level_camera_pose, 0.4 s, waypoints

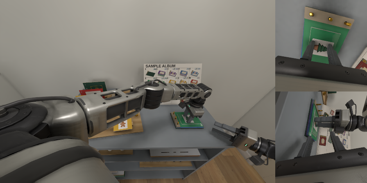R 406 435 265, -70 19 69, -26 -96 -1, 50. L 306 473 353, -1 100 0, -2 0 100, 36. Base. Camera 503, 0 60 80, 100 0 0
R602609316430519569474404499050 L576618338499600500498500600036 B500500500

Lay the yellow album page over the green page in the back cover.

L575610339499600500498500600023
